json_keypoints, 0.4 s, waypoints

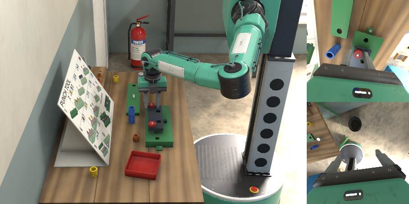R 478 -241 336, 0 0 -100, 0 -100 0, 110. L 447 404 72, 0 0 -100, -98 -19 0, 36. Base. Camera 346 1793 962, 6 -84 -53, -100 -8 2
{"right": {"points": [477.7, -241.5, 456.2, 477.5, -176.4, 336.2, 477.5, -306.4, 336.2]}, "left": {"points": [446.2, 403.3, 192.0, 419.0, 398.3, 71.9, 474.4, 409.2, 72.1]}, "base": [0.0, 0.0, 0.000]}

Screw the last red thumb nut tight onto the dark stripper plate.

{"right": {"points": [477.5, -241.9, 456.1, 477.4, -176.8, 336.2, 477.4, -306.8, 336.0]}, "left": {"points": [447.2, 403.2, 192.5, 436.1, 377.7, 72.4, 457.8, 429.7, 72.6]}, "base": [-0.2, 0.2, 0.000]}
